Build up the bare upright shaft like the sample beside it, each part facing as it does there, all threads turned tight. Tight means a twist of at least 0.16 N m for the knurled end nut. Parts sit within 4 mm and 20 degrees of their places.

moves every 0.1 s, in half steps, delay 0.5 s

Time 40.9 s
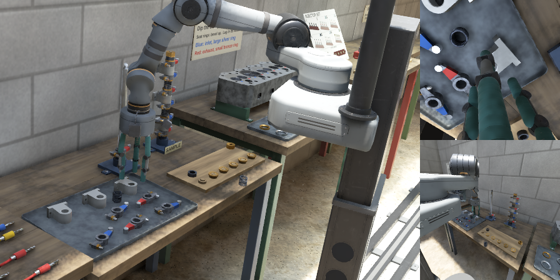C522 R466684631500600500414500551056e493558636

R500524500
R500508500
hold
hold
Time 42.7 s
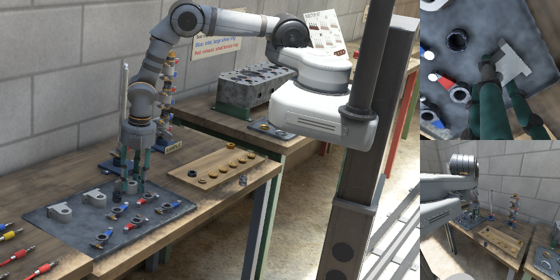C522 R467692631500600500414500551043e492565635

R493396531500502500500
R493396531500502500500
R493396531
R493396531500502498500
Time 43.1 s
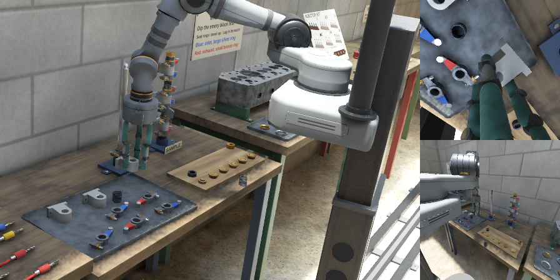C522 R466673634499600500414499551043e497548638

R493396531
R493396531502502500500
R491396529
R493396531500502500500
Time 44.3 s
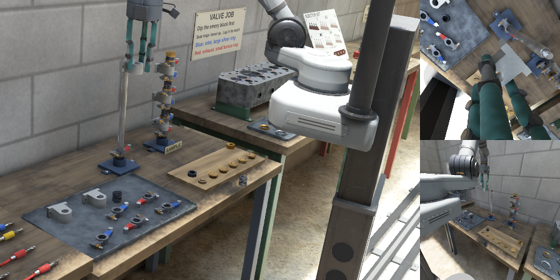C522 R461605655499600499416500555043e518514650

R493498509
hold
hold
hold
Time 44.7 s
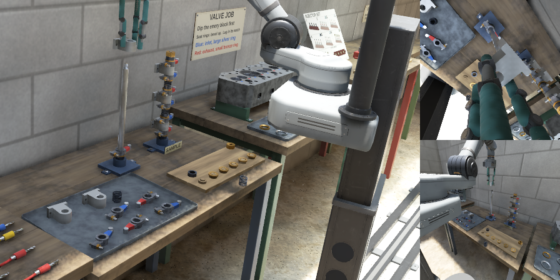C522 R453595670501600499417501556043e510520655

R502524498500502502500e506512503
R504546496
R504554496500502502500
R502548500
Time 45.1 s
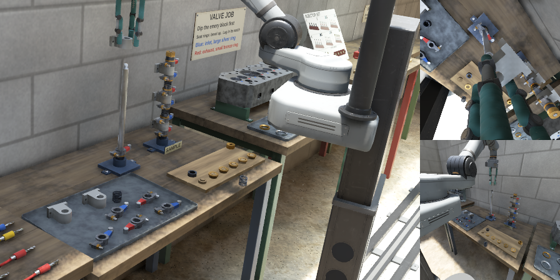C522 R450594674500600500417500556043e507522656

R502542500
R500534500
R500526500
R502522500
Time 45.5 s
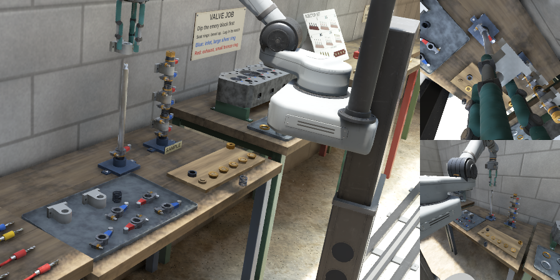C522 R451601674499600500418499557043e508524657

R500530500
R500544500500500502500
R500552500505500509500
R500558500512500517500
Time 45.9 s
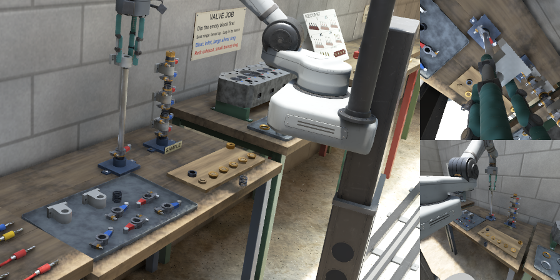C522 R451609673499600500418499557043e508525658

R502560498516500522500
R502564500516500524500
R500566500516500524500
R500568500516500522500
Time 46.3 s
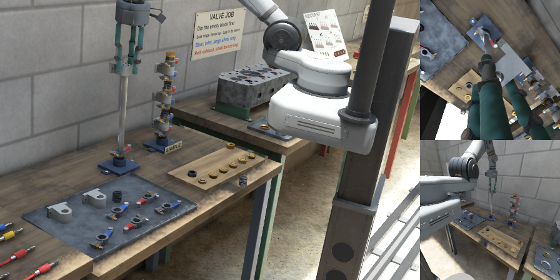C522 R451617674498600500418499557043e507527659

R500566500512500519500
R500568498507500515500
R500578498503500506500
R500588498
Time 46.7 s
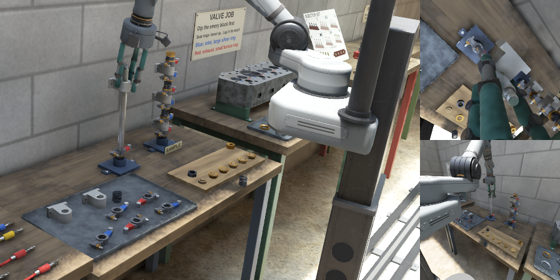C522 R452631673483598511420480556043e512526657

R498596498
R498596498
R498590498
R498580498
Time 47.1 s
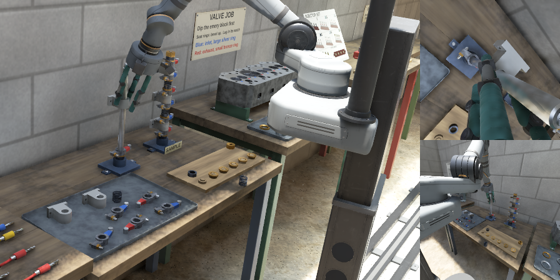C522 R452648674469593521424463554043e512536656

R498560498
R498536498
R500514498
hold
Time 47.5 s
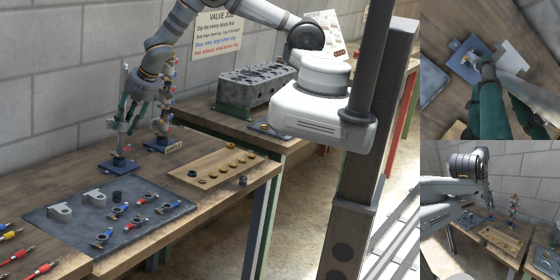C522 R452666673470593521424463554043e509550656

hold
R498500498500498500513
hold
hold
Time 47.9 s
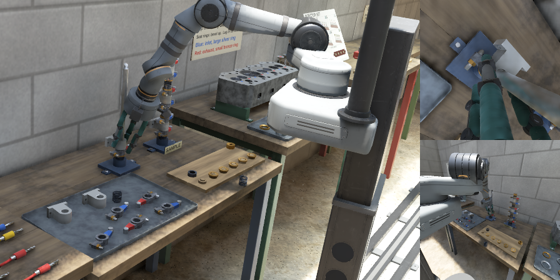C522 R452680673469593521424463554043e509564656

hold
hold
R500500502
hold
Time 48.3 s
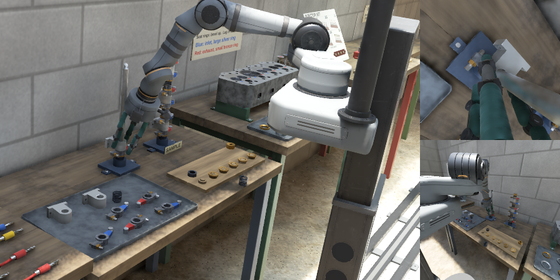C522 R452680673469593521424462553044e509564656

hold
R511476493
R526456483
R548456465500502500500
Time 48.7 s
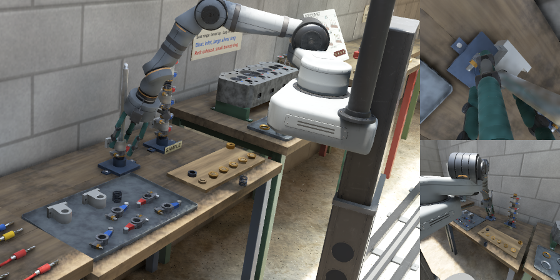C522 R452680673469593521424462553056e509564656

R563470452498504500500
R548484445494508497500
R524496442490514495500
R505508430486522495500
R498512419484530494500
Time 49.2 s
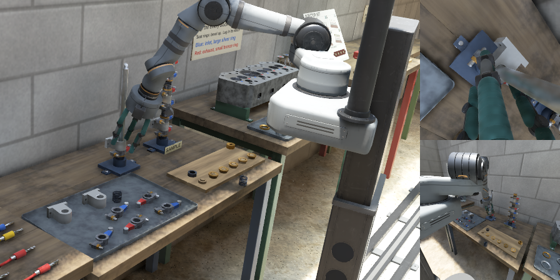C522 R454676671468593521424462553056e512559655

R499510411485532492500
R497510409483532492500e463500450
R496512407483534492500e467506450
R496510407485534492500e469506449
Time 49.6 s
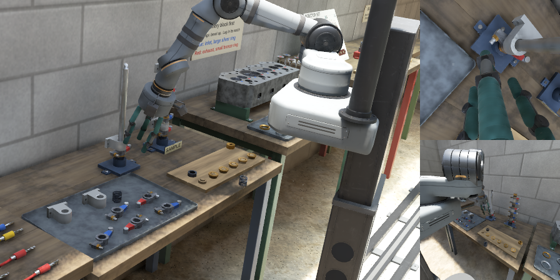C522 R464671660470594519427465559056e519553648

R498510405487532491500e469510447
R498510403487532491500e475516449
R496510403487534491500
R496512405487534491500
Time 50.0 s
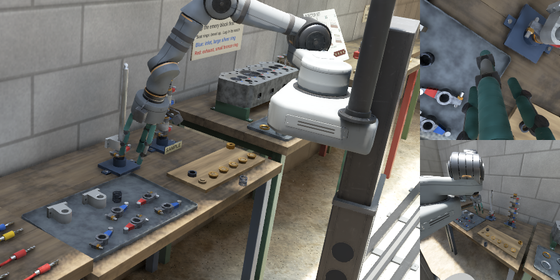C522 R464673641479597514442476578056e511553638

R497516409489532491500
R498522421491528491500
R499534450493522493500
R500544478494516495500
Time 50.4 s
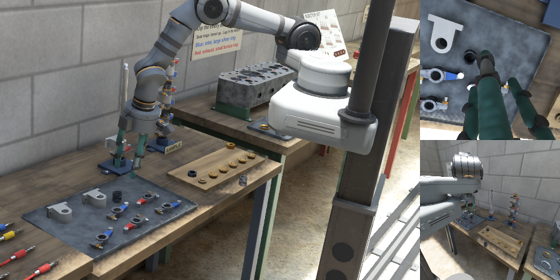C522 R463676620488599509463488592056e505555626

R499530494496510498500
hold
hold
R502500502
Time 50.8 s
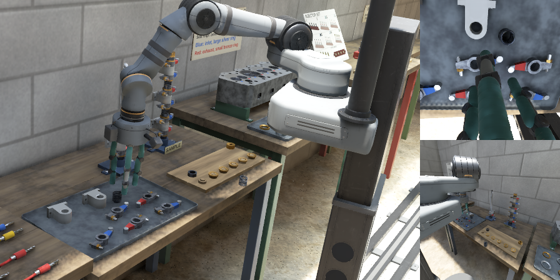C522 R462679601497600503486497599056e499561616

R500504502
R499524506
R501542508
R501548506
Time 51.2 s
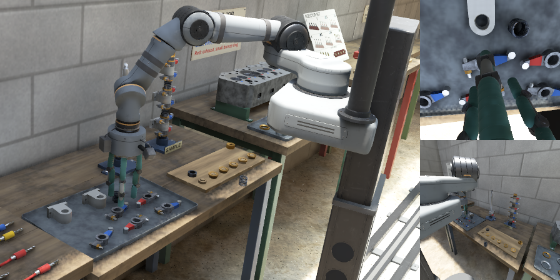C522 R462685598500600500495500600056e497567614

R500542502
R500524500
hold
hold
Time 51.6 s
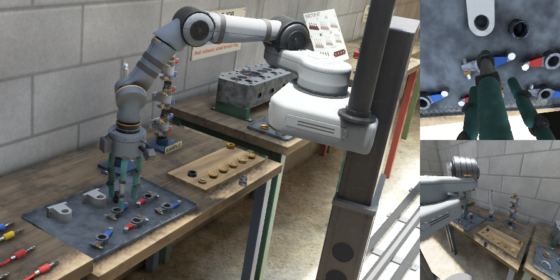C522 R462689598500600500494500600056e496570614

hold
R500500500500500500479
hold
hold
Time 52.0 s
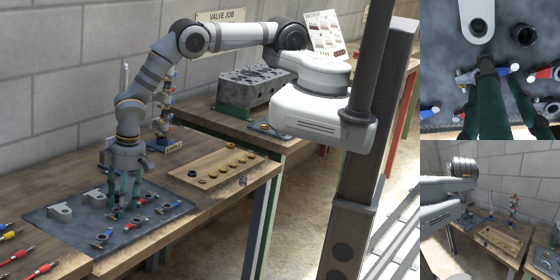C522 R462696599500600500494500600056e495575614

hold
hold
hold
R500496500
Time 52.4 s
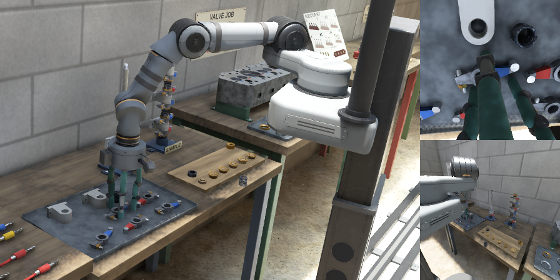C522 R462696599500600500494500600053e495575614

R500474500500500500496
R500446502
R499426514
R497418532
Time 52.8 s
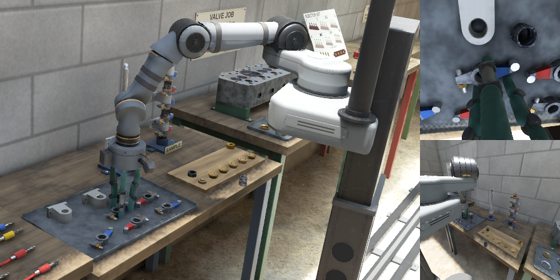C522 R462696599500600500494500600038e495575614

R495416548
R496416560500502498500
R495416568e522442555
R493414570500502498500e522442555
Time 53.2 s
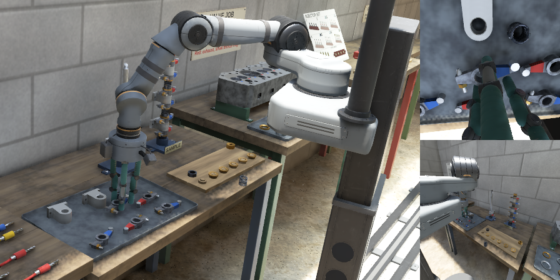C522 R462688599499600500494500600038e496570615

R493412568500504498500
R493414568
R493414566502502500500
R493414568
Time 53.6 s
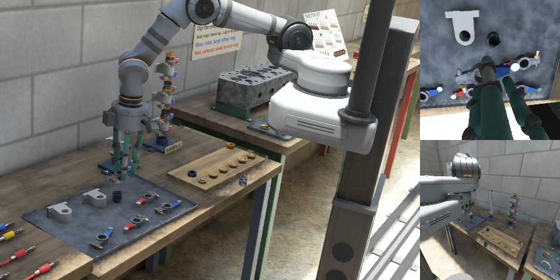C522 R461670610499600500495500600038e500555623

R493412568500502500500
R493414568500504498500
R493414568
R491414565
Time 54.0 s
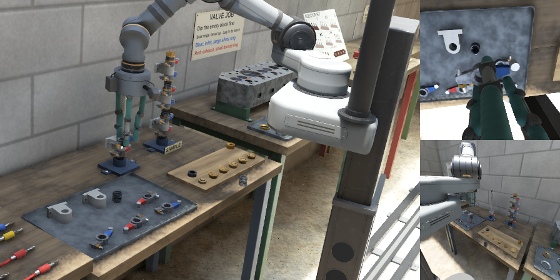C522 R460651625500600500497500600038e505542634

R493414566502502500500
R493414568
R493414568500502500500
R491416567500504500500
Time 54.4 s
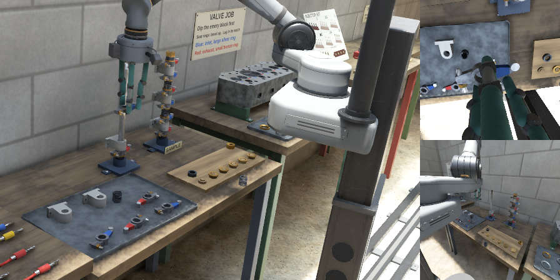C522 R458629642500600500499500600038e511529645

R484426575
R480440580
R476462572
R478482556502502500500
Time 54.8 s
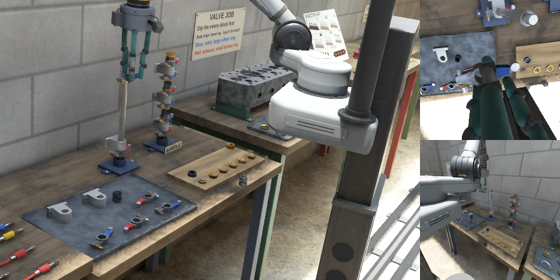C522 R457610657500600499500501600038e514523652

R487494531
hold
hold
hold
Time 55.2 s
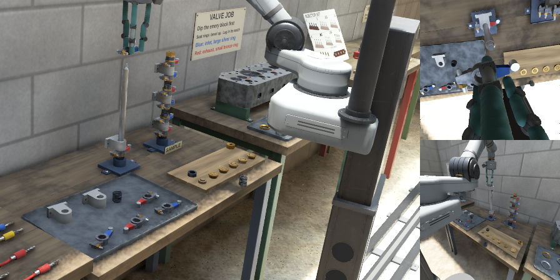C522 R453597673500600499502501600038e510524658

R502520502500492502500
R504540502500484502500
R506548503500482502500e511512513
R504548502500486502500
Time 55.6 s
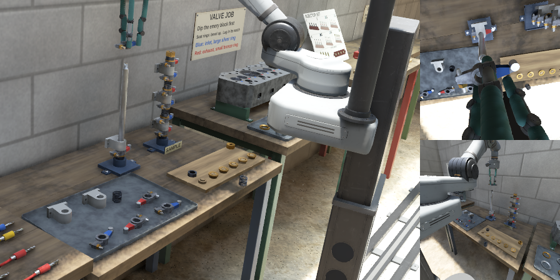C522 R451596677500600500502500600038e508526660

R504546500
R500538500
R500528498
R500522498
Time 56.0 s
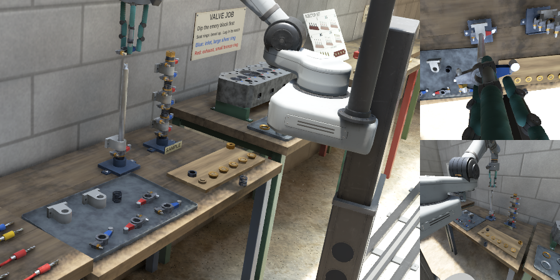C522 R452602677499600500495500600038e509526660

R500528500498498502500
R500538502495498506500
R502546502491500513500
R504550502486500519500
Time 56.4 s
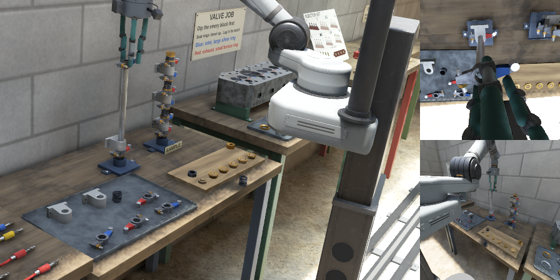C522 R452611677499600500491500600038e510529662

R504550504484502522500
R504554504483500524500
R504556504483500524500
R504556504483500524500
